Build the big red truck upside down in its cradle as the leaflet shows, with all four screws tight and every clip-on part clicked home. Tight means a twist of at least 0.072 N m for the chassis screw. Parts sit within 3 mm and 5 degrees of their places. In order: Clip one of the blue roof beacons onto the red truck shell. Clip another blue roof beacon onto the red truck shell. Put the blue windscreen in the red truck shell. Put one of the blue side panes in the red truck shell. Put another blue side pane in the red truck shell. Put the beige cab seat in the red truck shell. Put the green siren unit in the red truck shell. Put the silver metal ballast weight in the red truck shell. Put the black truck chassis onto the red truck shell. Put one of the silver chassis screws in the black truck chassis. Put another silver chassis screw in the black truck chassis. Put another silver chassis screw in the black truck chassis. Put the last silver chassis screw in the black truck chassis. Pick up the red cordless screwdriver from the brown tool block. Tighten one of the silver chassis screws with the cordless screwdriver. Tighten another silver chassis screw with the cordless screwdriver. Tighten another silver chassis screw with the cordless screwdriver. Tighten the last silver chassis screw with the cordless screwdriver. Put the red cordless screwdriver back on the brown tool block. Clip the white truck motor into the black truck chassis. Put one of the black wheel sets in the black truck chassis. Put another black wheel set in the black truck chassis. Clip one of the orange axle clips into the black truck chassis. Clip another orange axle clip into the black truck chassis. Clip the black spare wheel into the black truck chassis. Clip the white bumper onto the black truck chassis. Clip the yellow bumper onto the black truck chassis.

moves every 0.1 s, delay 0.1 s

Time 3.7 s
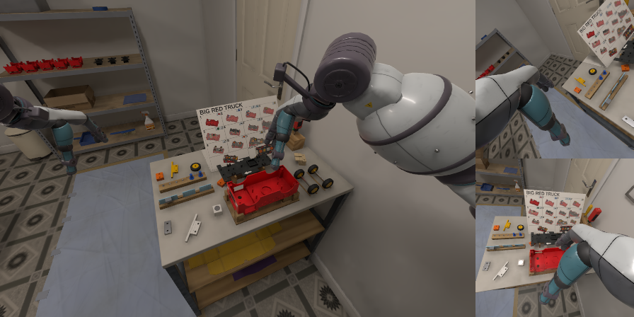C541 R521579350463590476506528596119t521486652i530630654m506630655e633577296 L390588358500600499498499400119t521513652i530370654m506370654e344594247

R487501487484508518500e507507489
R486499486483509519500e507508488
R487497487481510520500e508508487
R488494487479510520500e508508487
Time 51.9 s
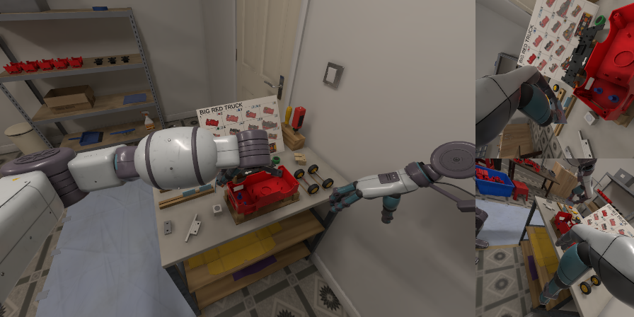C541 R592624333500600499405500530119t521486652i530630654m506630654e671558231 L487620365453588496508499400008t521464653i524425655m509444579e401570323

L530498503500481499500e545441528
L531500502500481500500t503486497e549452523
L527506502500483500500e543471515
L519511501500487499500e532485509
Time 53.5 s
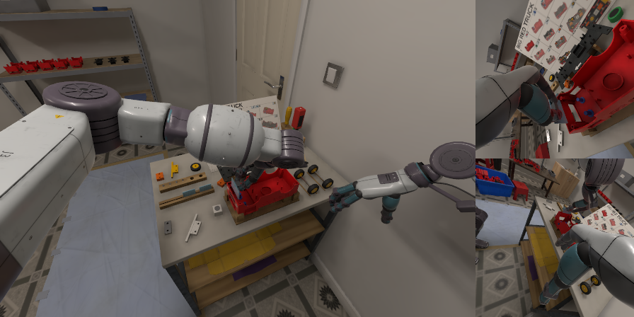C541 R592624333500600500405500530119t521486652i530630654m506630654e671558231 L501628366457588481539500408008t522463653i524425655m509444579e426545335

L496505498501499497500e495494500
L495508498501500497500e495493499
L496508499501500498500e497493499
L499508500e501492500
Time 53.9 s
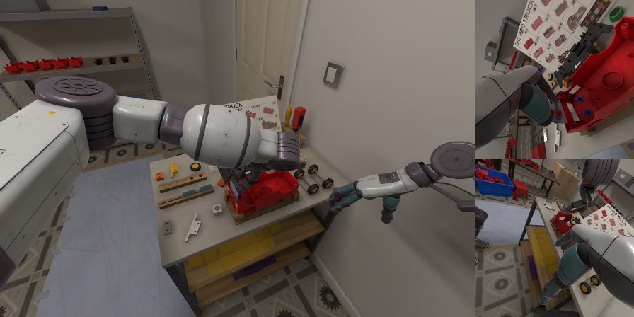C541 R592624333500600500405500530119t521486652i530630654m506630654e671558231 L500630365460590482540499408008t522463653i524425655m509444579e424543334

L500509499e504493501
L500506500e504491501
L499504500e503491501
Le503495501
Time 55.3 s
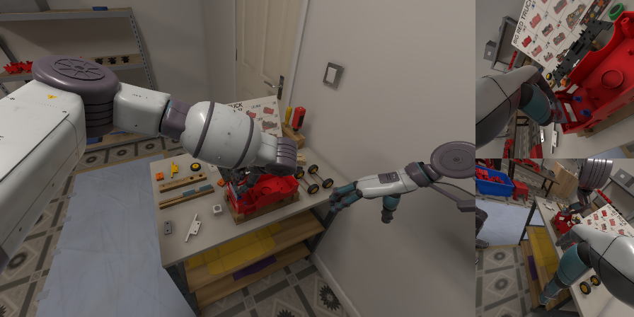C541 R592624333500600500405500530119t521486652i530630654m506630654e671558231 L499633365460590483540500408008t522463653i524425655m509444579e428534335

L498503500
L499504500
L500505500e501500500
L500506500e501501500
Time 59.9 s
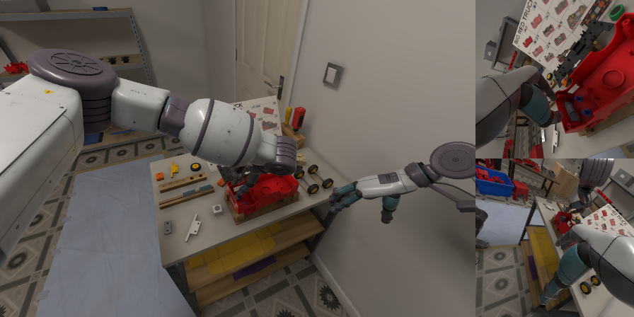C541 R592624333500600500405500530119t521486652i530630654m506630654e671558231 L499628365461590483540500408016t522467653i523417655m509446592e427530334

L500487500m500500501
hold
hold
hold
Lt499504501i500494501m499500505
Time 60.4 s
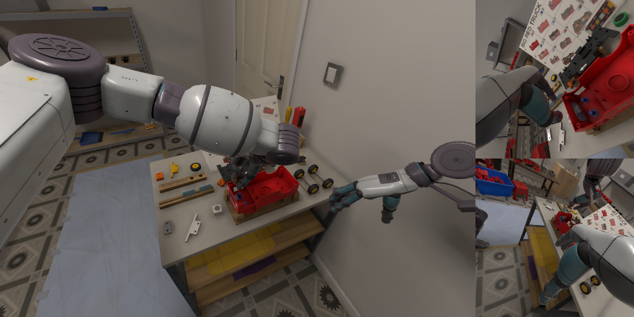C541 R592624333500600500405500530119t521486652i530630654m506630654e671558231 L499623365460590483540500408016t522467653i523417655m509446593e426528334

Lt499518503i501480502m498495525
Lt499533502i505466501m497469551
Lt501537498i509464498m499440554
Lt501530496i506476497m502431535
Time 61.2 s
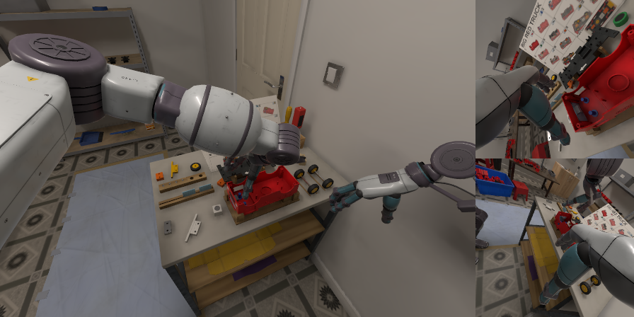C541 R592624333500600500405500530119t521486652i530630654m506630654e671558231 L499623365460590483540500408119t522513652i533372654m509372655e426528334

L494501504501500498500t500493501i500505500m500506499
L487503507503500495500t500490501i500509500m500510500
L479506510504500493500t500489501i500510500m500511500
L474508512505500492500t499490500i500510500m500511500e464502491
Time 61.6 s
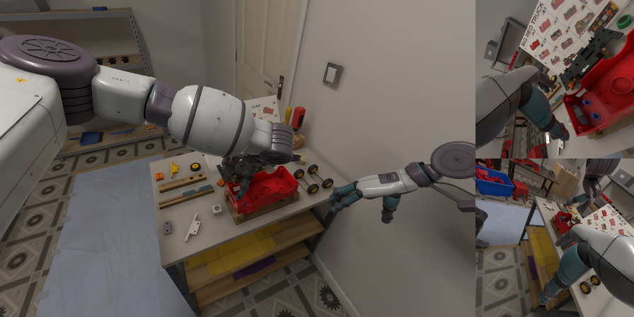C541 R591624333499600500405500530119t521486652i530630654m506630654e670558231 L494624367465593486540501408102t522503653i533381655m509381654e419528332

L472509514505500492500t499490500i500510500m500511500e463502490
L473509514505501492500t500490500i500510500m500511500e461504488
L473511513505501492500t500489500i500511500m500511500e461508487
L474510513506500491500t500489500i500511500m500511500e464506486
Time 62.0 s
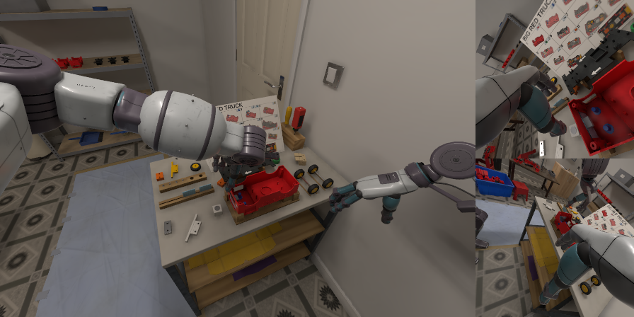C541 R592624333500600500405500530119t521486652i530630654m506630654e671558231 L484629374476597493539503408076t521491654i533394655m509395654e403530328

L474513512506500492500t500490500i500511500m500511500
L476512512505500492500t500491500i500511500m500511500
L479512511504500493500t500491500i500511500m500511500
L482512509504500494500t500491500i500511500m500511500
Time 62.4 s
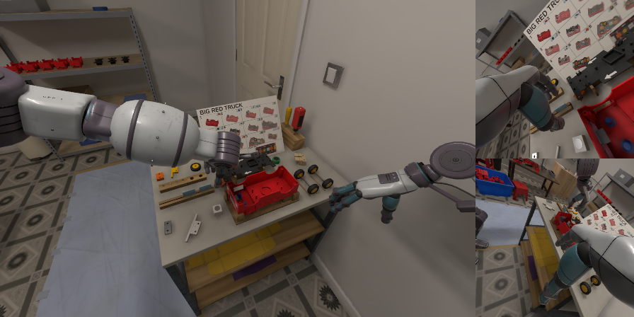C541 R592624333500600500405500530119t521486652i530630654m506630654e671558231 L474634379487599500540505408051t521479654i533408655m509409654e391534322

L486511507504500495500t500490500i500511500m500512500
L488509507503500496500t500490500i500511500m500511500e487504493
L490509505502500497500t500489500i500506500m500505500
L492509504502501498500t500497500i500501500m500501500
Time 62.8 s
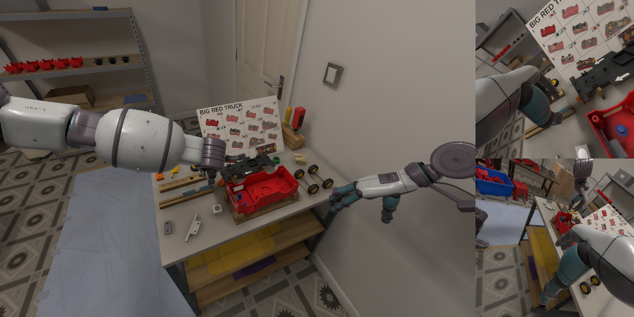C541 R592624333500600500405500530119t521486652i530630654m506630654e671558231 L469638382493600504540506409026t521468654i533421655m509421655e385537319

L494507503502500498500t500496499i500503499m500503499
L495507503501500498500t500499500i500502500m500502500
L496506502t500498500i500501500m501500500
L497506501501500499500t500494499i500502500m500501500
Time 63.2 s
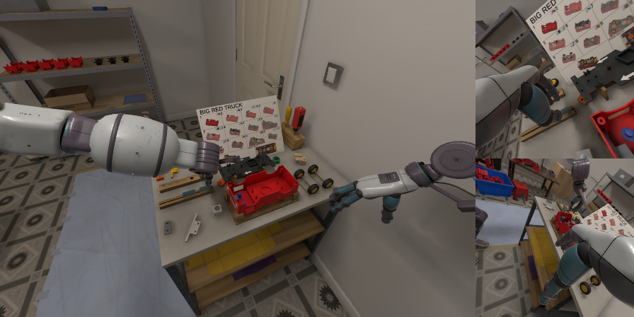C541 R592624333500600500405500530119t521486652i530630654m506630654e671558231 L467641383495600505540507408021t521465653i533422655m509423654e382539317

L498505501t500498500i500501500m500499500
L499505501t500497500m500501500
L500503501t500500501
L500503500
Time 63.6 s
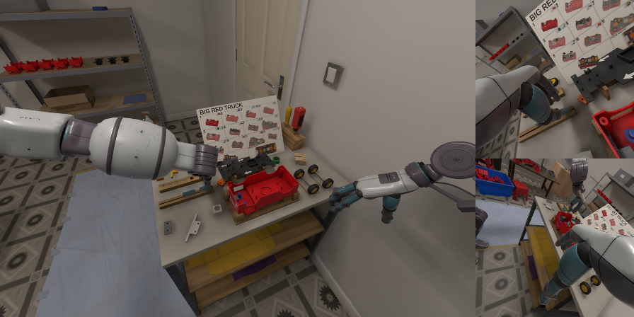C541 R592624333500600500405500530119t521486652i530630654m506630654e671558231 L466643383496600506540507409018t521461653i533423655m509423654e382540317

L499503500
L499503500
L500502500
L500502500500500499500t500500499
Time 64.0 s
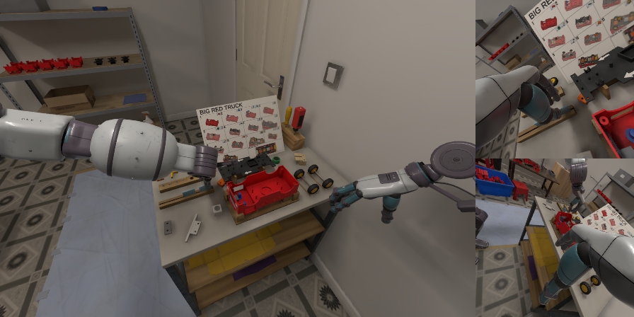C541 R592624333500600500405500530119t521486652i530630654m506630654e671558231 L466644383496600506540507409018t521461654i533423655m509423654e382541317

hold
L499501500
hold
L500501500
hold
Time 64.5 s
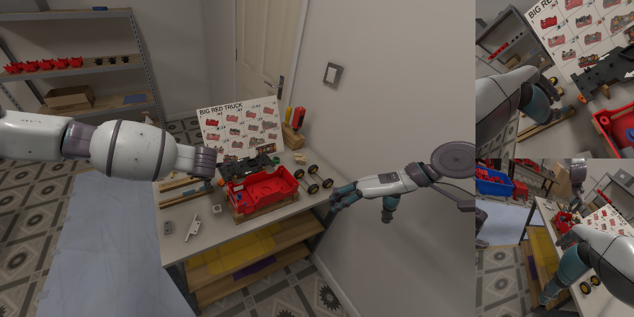C541 R592624333500600500405500530119t521486652i530630654m506630654e671558231 L466645383497600506540507409018t522461653i533423655m509423654e381542317

hold
hold
L501507500e503501502
L501515500e505505503
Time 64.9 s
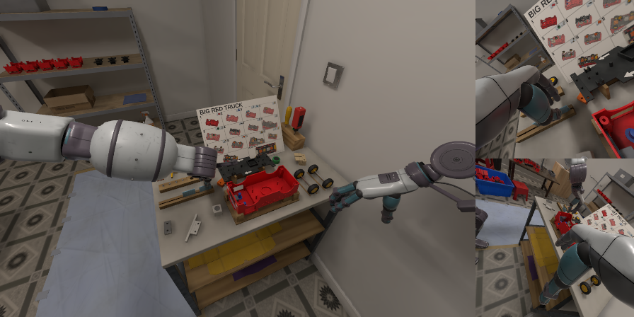C541 R592624333500600500405500530119t521486652i530630654m506630654e671558231 L466646383497600506540507409018t522461653i533423655m509423654e382542317

L501517500499500500500
L500514500
L500511500
L500509499
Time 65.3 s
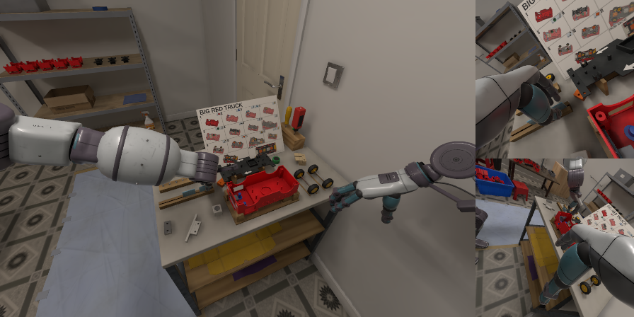C541 R592624333500600500405500530119t521486652i530630654m506630654e671558231 L466652383497600505540506409018t522461653i533423655m509423654e383545318

L500504500
hold
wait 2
Lt500498500i500504500m500503500
Lt500496500i500505500m500505500
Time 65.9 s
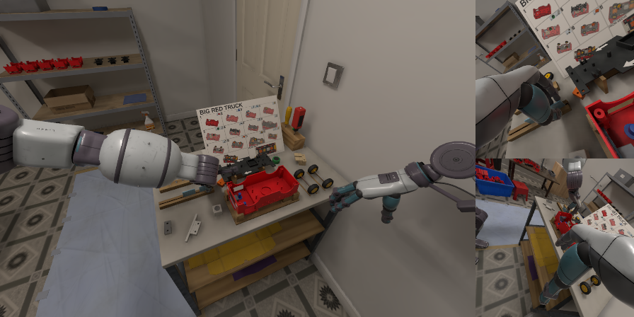C541 R592624333500600500405500530119t521486652i530630654m506630654e671558231 L466653383497600505540506409017t522461653i533424655m509424654e384546318

Li500505500m500505500
Lt500497500i500506500m500505500
Lt500497500i500506500m500505500
Lt500497501i500506500m500505500
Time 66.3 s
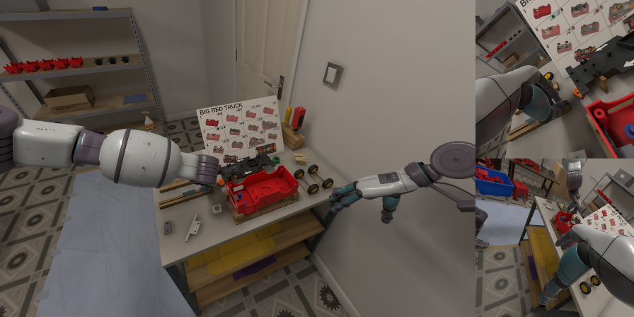C541 R592624333500600500405500530119t521486652i530630654m506630654e671558231 L466653383497600505540506409006t522457653i533431655m509430655e384546318

Lt500497501i500502500m500505500
Lt500496500m500500499
Lt500494499i500500499
Lt500496499i500504499m499503499
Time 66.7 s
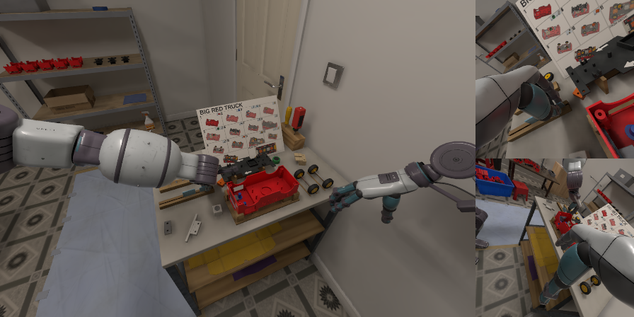C541 R592624333500600500405500530119t521486652i530630654m506630654e671558231 L466653383497600505540506409001t522453653i534432655m510431654e384546318

Lt500491497i499507498m499507498
Lt501487495i498511496m499510496
Lt501485494m499510495
L500496499m499509496
L500487499
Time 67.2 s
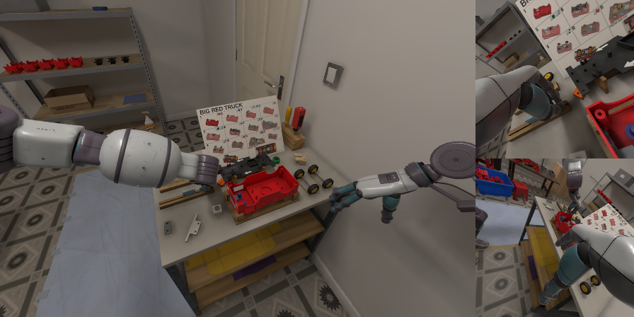C541 R592624333500600499405500530119t521486652i530630654m506630654e671558231 L466653383497600505540506409000t522452653i534434655m509433654e383546318

L501476499e496485498
L500469499499500500500t502484495e496480498
L502466500e497479498
L506466499e497481498
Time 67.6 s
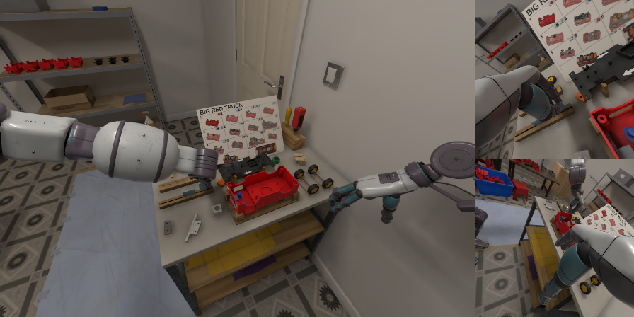C541 R592624333500600500405500530119t521486652i530630654m506630654e671558231 L466643383497600505540506409000t522452653i534434654m509434654e381539317

L517466498e506482503
L531469495500500500500e517485510
L546470493e530486517
L554474491500500500500e538489520
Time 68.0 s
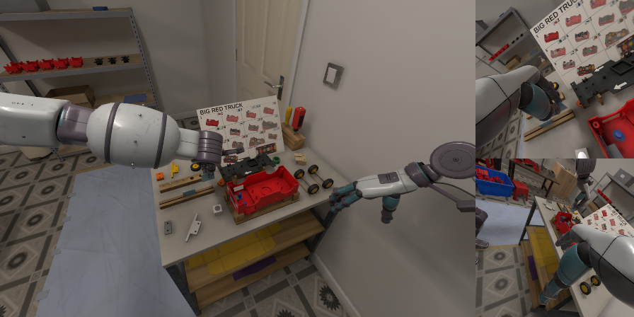C541 R592624333500600500405500530119t521486652i530630654m506630654e671558231 L476629382497600505540506409000t522452653i534434654m509434655e388532321

L555479492e541492520
L551485493501501499500e541495518
L540496494
L526505496
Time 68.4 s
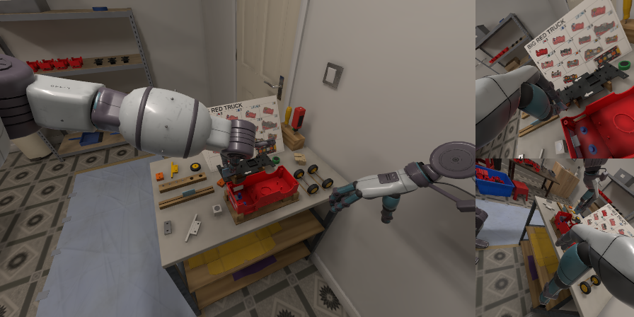C541 R591624333500600499405500530119t521486652i530630654m506630654e670558231 L497621379498600506539507408000t522452653i534434654m509434655e403530328

L513513498
L505514499
L501512500
L500509500e502503501
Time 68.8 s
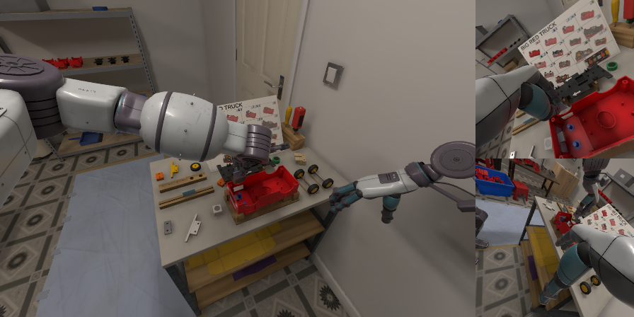C541 R592624333500600500405500530119t521486652i530630654m506630654e671558231 L503626378498600506539507408000t522452653i534434654m509434655e407534329

L500507500
L500505500
L500503500
hold
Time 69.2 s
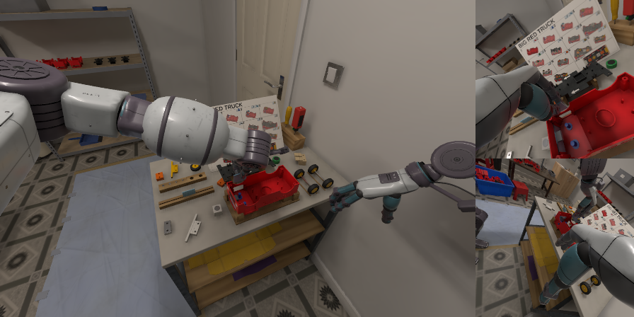C541 R592624333500600500405500530119t521486652i530630654m506630654e671558231 L503628378498600506539507408000t522452653i534434654m509434655e408535330

hold
hold
L499504501498500500500
L499509503497499501500
L498513504496499501500
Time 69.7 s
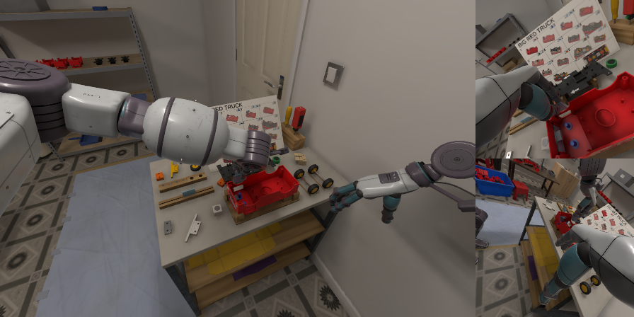C541 R592624333500600500405500530119t521486652i530630654m506630654e671558231 L502630378498600505539505408000t522452653i534434654m509434655e408536330

L499515504496500501500
L499513503497500501500e504505501
L500511501e504503501
L500507501
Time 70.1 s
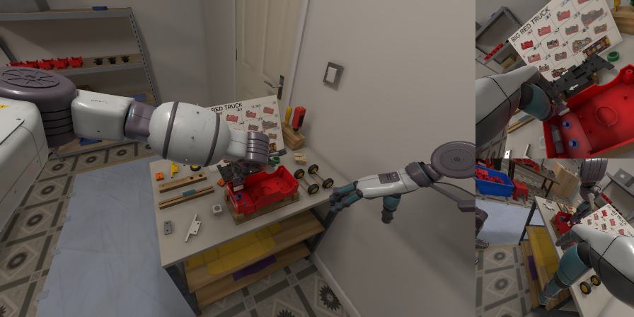C541 R592624333500600500405500530119t521486652i530630654m506630654e671558231 L502635379496600500540501408000t522452653i534434654m509434655e410538330

L499508500
hold
hold
L500500500
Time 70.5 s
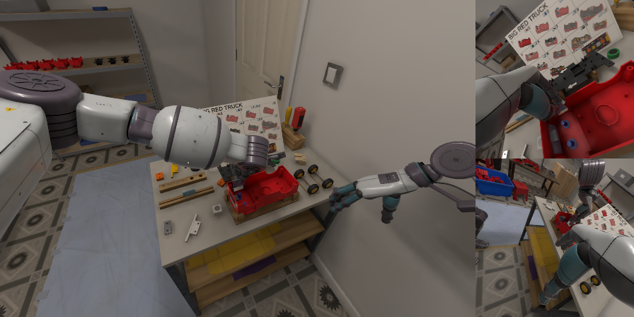C541 R592624333500600500405500530119t521486652i530630654m506630654e671558231 L502638379496600500540501408000t522452653i534434654m509434655e410540331

hold
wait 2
L500499500500499499500
L500499501
L499500501
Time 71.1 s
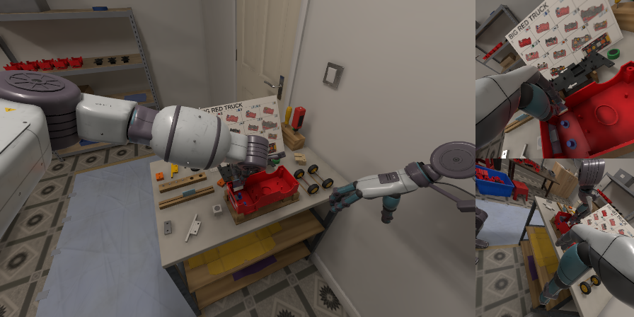C541 R592624333500600500405500530119t521486652i530630654m506630654e671558231 L502638380497600500541501409000t522452653i534434654m509434655e410540330

L499501502
hold
L500502502
L500504501
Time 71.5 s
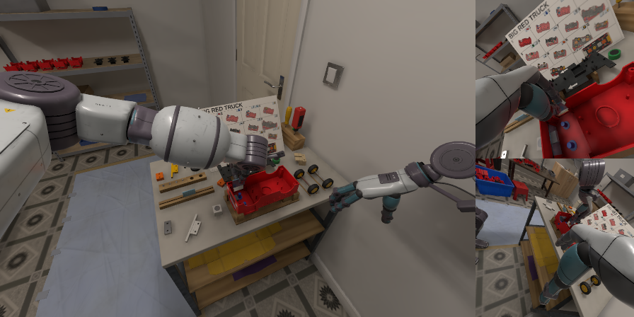C541 R592624333500600500405500530119t521486652i530630654m506630654e671558231 L502638380497600500541501409000t522452653i534434654m509434655e410540330

L500505500
L500505500
L500505500
L500505500
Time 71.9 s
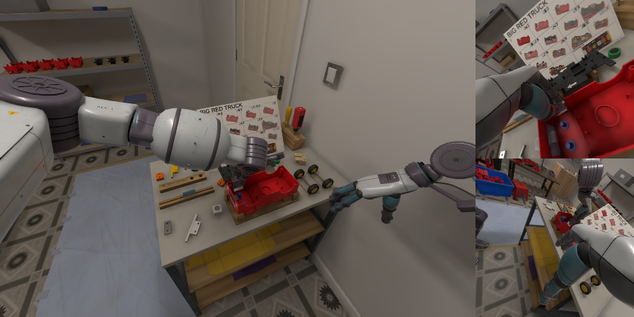C541 R592624333500600500405500530119t521486652i530630654m506630654e671558231 L502640380497600500541501409000t522452653i534434654m509434655e410542331

L500505500
L500505500
L500506500e502500501
L500506500
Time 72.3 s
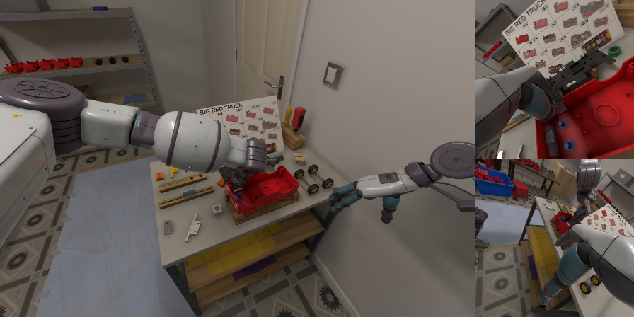C541 R592624333500600500405500530119t521486652i530630654m506630654e671558231 L502642380497600500541501409000t522452653i534434654m509434655e410543331

L500504500
R500500500 L500500500
hold
hold
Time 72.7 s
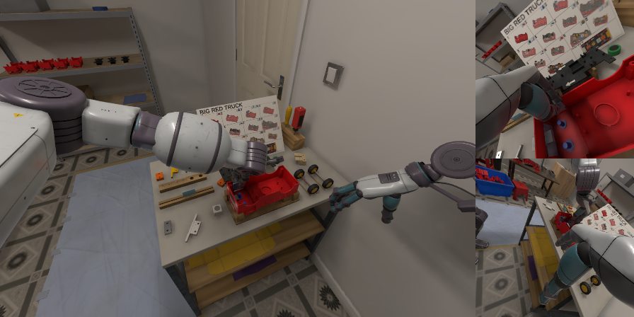C541 R592624333500600500405500530119t521486652i530630654m506630654e671558231 L502643380497600500541501409000t522452653i534434654m509434655e411543331

Lt503484495m499509496
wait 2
Lt502485495
Lt501493498i499504499m500504498
Lt500501500i500499500m500500499
Lm500499500
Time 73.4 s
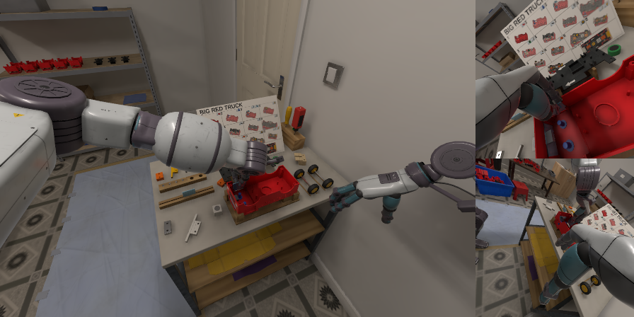C541 R592624333500600500405500530119t521486652i530630654m506630654e671558231 L502643380497600500541501409000t522453653i534433655m510433655e411543331

hold
Lt500500499i500499500m500499500
Lt500501500i500498500m500498500
Lt500505500i500494500m500494500
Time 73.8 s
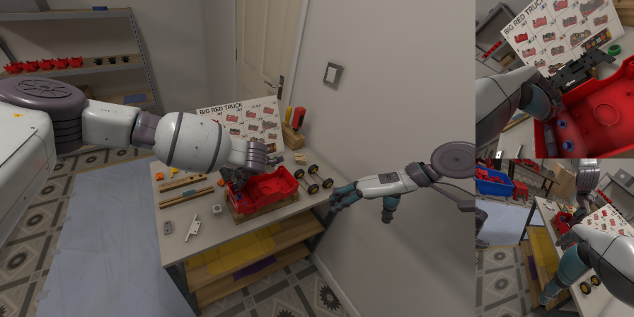C541 R592624333500600500405500530119t521486652i530630654m506630654e671558231 L502643380497600500541501409002t522454653i534432655m509431655e411543331

Lt500507500i500493500m500493500
Lt500505500
Lt500501500m500498500
Li499500500
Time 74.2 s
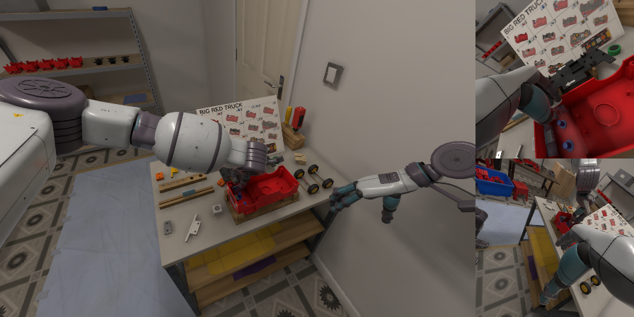C541 R592624333500600500405500530119t521486652i530630654m506630654e671558231 L502643380497600500541501409014t522460653i534425655m509425655e411543331

hold
hold
L500491500t500502500i500498500m500498500
L500481500i500497500
L499471500
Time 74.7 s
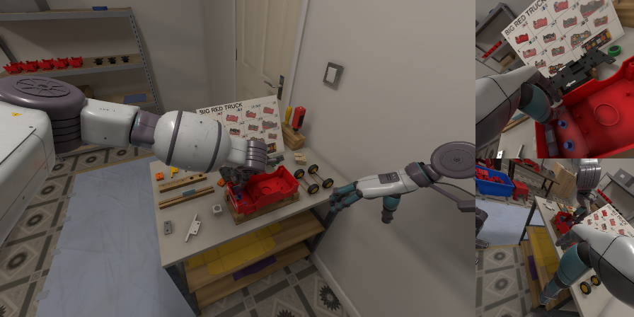C541 R592624333500600500405500530119t521486652i530630654m506630654e671558231 L502639380497600500541501409016t522460653i533424655m509424655e410541330

L496468499e492480497
L482471498e482479493
L465479497501500501500e465483486
L448493496502500500500e454492480
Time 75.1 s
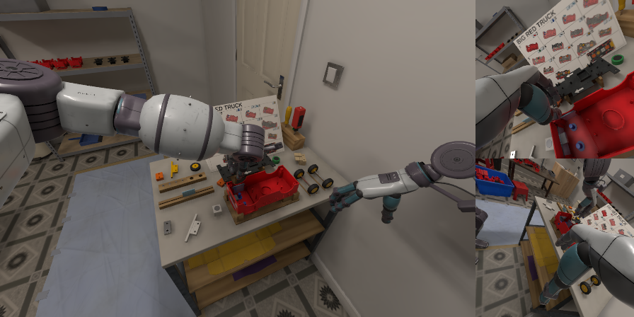C541 R591624333499600500405500530119t521486652i530630654m506630654e670558231 L494628379497600501541502409018t521461653i533423655m509423655e401533327

L439502496502501500500e447496474
L435513495501501500500e446503471
L437516496502500500500e451505470
L445521495501500501500e457509472
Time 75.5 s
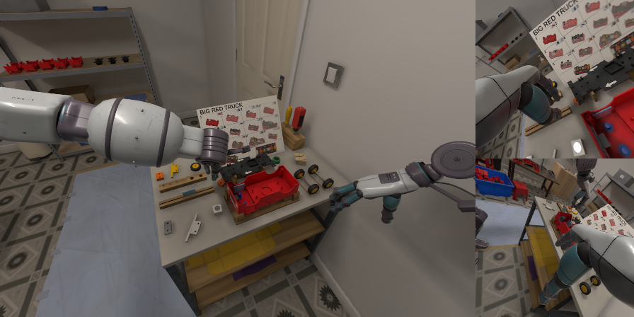C541 R592624333500600500405500530119t521486652i530630654m506630654e671558231 L469631378497600504540505408018t521461653i533423655m509423655e380534315

L454520497501500501500e467509476
L466520497e476509482
L477517499501500500500e485507488
L485515499
